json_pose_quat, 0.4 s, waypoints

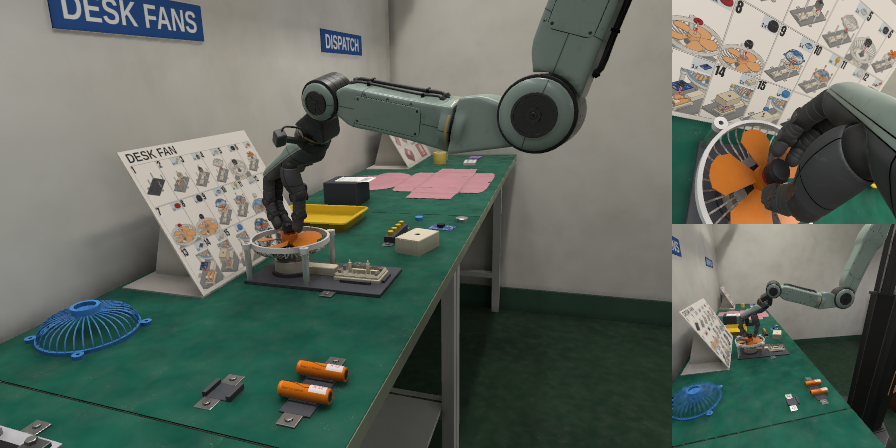R 650 -121 911, -1 -1 -100, 88 -47 0, 32, tips 20 31 149, 31 81 150, 8 81 150, -13 48 79. Base. Camera 180 750 1156, 38 -89 -25, -92 -38 -6
{"arm": {"position": [0.650, -0.121, 0.911], "rotation": [0.002, 0.858, 0.513, -0.006], "gripper": 0.032, "thumb": [0.020, 0.031, 0.149], "index": [0.031, 0.081, 0.150], "middle": [0.008, 0.081, 0.150], "ring": [-0.013, 0.048, 0.079]}, "base": [0.000, 0.000, 0.000]}

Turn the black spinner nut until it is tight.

{"arm": {"position": [0.652, -0.121, 0.910], "rotation": [0.001, 0.715, 0.699, -0.001], "ring": [-0.013, 0.048, 0.080]}}
